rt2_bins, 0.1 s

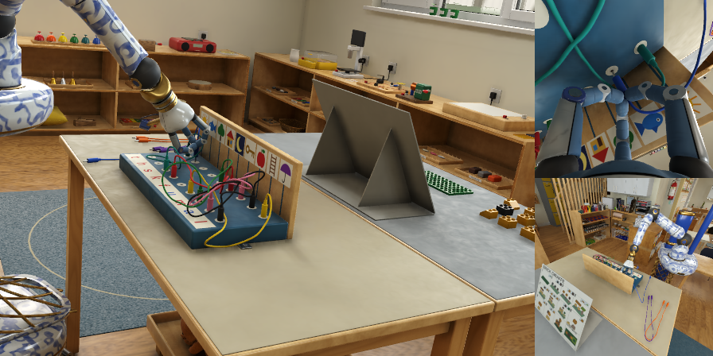R 400 -421 825, 65 -11 -75, 76 13 64, 3, tips 0 -9 131, 11 4 132, -7 1 132. Base. Camera -654 -1544 1244, 73 61 -30, 66 -74 12

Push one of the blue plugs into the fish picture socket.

0 129 128 126 128 128 128 255 128 128 128 128 128 128 128 128 128 128 128 128
